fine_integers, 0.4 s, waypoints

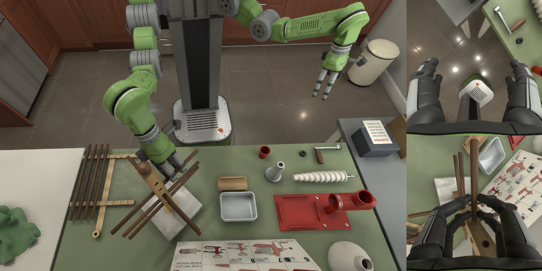R 725 -135 270, 30 25 -92, 67 63 39, 7, tips 18 -11 147, 18 12 147, -18 11 147, -18 -12 146. L 402 488 210, 15 13 -98, 71 -71 2, 126, tips 18 74 147, 18 -74 147, -18 -74 147, -18 74 147. Base. Camera 953 -60 854, -50 4 -86, 11 99 -2
72462,-13502,27025,11691,26682,5297,726,1820,-1108,14698,1842,1217,14659,-1842,1106,14690,-1842,-1213,14635,40209,48825,21026,-28339,-11754,-2917,12610,1842,7400,14657,1842,-7407,14654,-1842,-7407,14654,-1842,7408,14654,0,0,0

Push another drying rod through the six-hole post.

72593,-13632,27014,11675,26624,5287,0,1820,-1060,14648,1842,1120,14610,-1842,1009,14641,-1842,-1114,14586,40195,48835,21021,-28350,-11763,-2915,12610,1842,7401,14657,1842,-7409,14653,-1842,-7409,14653,-1842,7408,14653,12,-13,-1
